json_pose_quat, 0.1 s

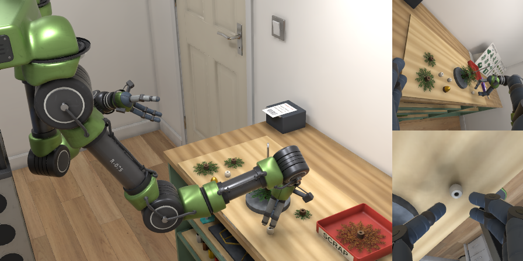R 581 -244 63, -26 12 -96, -71 -70 10, 29, tips 0 -24 146, 12 23 146, -12 23 147. L 447 288 223, 81 -54 -22, -19 -61 77, 126, tips 0 75 145, 12 -74 147, -12 -74 147. Base. Camera -57 -1266 1005, 34 81 -48, 91 -41 -6
{"right": {"position": [0.581, -0.244, 0.063], "rotation": [0.006, -0.909, 0.390, 0.145], "gripper": 0.029, "thumb": [0.000, -0.024, 0.146], "index": [0.012, 0.023, 0.146], "middle": [-0.012, 0.023, 0.147]}, "left": {"position": [0.447, 0.288, 0.223], "rotation": [0.425, 0.771, 0.130, 0.457], "gripper": 0.126, "thumb": [0.000, 0.075, 0.145], "index": [0.012, -0.074, 0.147], "middle": [-0.012, -0.074, 0.147]}, "base": [0.000, 0.000, 0.000]}

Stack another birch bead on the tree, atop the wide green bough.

{"right": {"position": [0.581, -0.244, 0.058], "rotation": [0.006, -0.910, 0.389, 0.144], "gripper": 0.030, "index": [0.012, 0.022, 0.146], "middle": [-0.012, 0.022, 0.147]}, "left": {"position": [0.448, 0.288, 0.222]}}
